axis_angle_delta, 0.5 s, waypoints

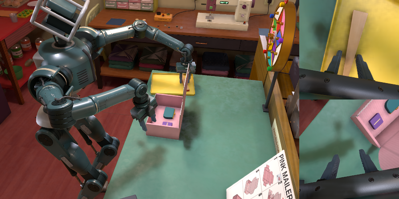R 475 -213 1022, 18 14 -97, 50 84 21, 50. L 583 370 879, -1 1 -100, -97 -25 0, 36. Base. Camera 658 -1124 1848, -15 78 -60, 98 19 -1

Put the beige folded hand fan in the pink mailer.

right position: 0.0 -0.1 0.0
left position: 0.0 0.0 0.0; rotation: 0.46 -0.59 -0.66 0.1; gripper: 3.0
base: 0.0 0.0 0.0
